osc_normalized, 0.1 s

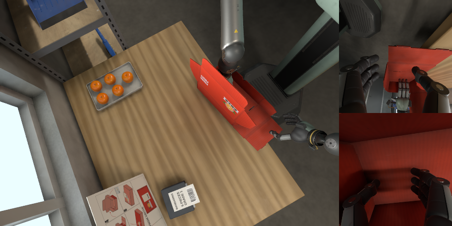R 533 -58 800, 0 1 -100, -11 99 1, 70, tips 0 -45 145, 23 42 146, 0 43 147, -23 43 147. L 413 251 831, 11 -56 -82, 98 17 1, 75, tips 0 47 145, 23 -45 147, 0 -45 147, -23 -45 147. Base. Camera 860 210 1716, -4 -29 -96, -87 47 -11

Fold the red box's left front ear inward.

[0.000, 0.000, 0.000, 0.000, 0.000, 0.000, -0.17, 0.000, 0.000, 0.000, 0.000, 0.000, 0.000, 0.000, 0.000, 0.000, 0.000, 0.000, 0.000, -0.027, -0.080, -0.009, 0.000, 0.000, 0.000, -0.19, 0.000, 0.000, 0.000, 0.000, 0.000, 0.000, 0.000, 0.000, 0.000, 0.000, 0.000, 0.000, 0.000, 0.000, 0.000]
